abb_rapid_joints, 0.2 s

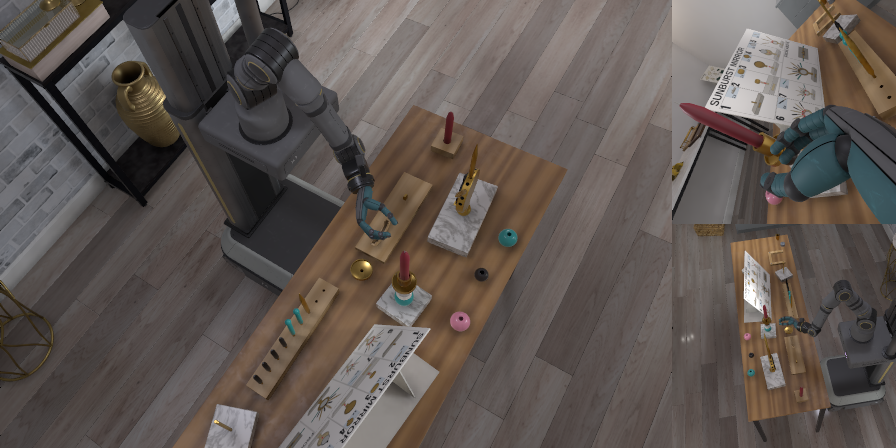R joints 22 30 20 132 39 -64 87, 529 -129 952, 100 -6 -5, -8 -92 -39, 19, tips 12 23 104, 20 55 105, 5 55 105. Torso joints 538. Base. Camera 851 -629 2103, -33 34 -88, 83 55 -10
MoveAbsJ [22.4,30.2,19.6,132.0,39.1,-64.2,87.0], vmax, fine, tool0;
g_MoveTo 19.3;
Set_thumb [12.2,23.1,104.5];
Set_index [20.2,55.1,105.0];
Set_middle [5.4,54.9,105.4];
Set_torso [537.8];
Set_base [0.0,0.0,0.0];

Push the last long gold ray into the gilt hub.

MoveAbsJ [25.6,33.6,13.6,134.0,32.8,-69.8,88.8], vmax, fine, tool0;
g_MoveTo 19.5;
Set_thumb [12.3,22.4,105.0];
Set_index [20.2,55.2,105.0];
Set_middle [4.9,55.4,105.4];
Set_base [0.2,0.0,0.0];
